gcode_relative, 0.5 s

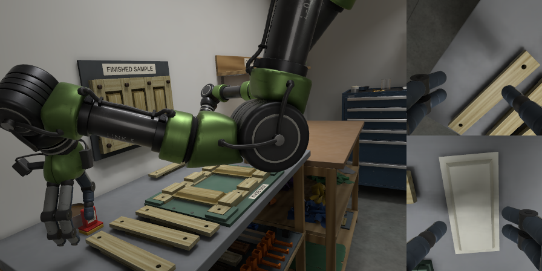R 652 -290 37, 1 -1 -100, 3 -100 1, 64, tips 0 -41 145, 12 40 147, -12 40 147. L 454 439 93, 0 0 -100, 54 -84 0, 64, tips 0 41 146, 12 -40 146, -12 -40 147. Base. Camera 3 678 320, 56 -81 -19, -83 -55 -9

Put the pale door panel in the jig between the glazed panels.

T1 G91 G1 X4.7 Y0.0 Z-23.1 A0.0 B0.1 C-0.5 S69.6
T1 M100 (thumb) 0.0 -2.6 0.0
T1 M100 (index) 0.0 2.4 0.0
T1 M100 (middle) 0.0 2.4 0.0
